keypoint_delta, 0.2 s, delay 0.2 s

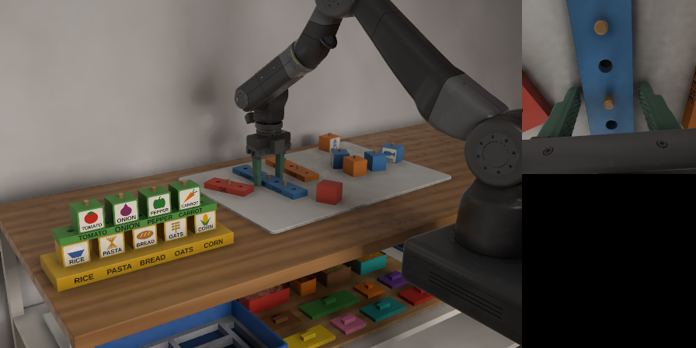R 23 519 1452, 0 100 0, 79 0 62, 60. Base. Camera 541, 0 33 94, 100 -1 0

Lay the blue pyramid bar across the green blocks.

R500500500518499514482499486 B500500500
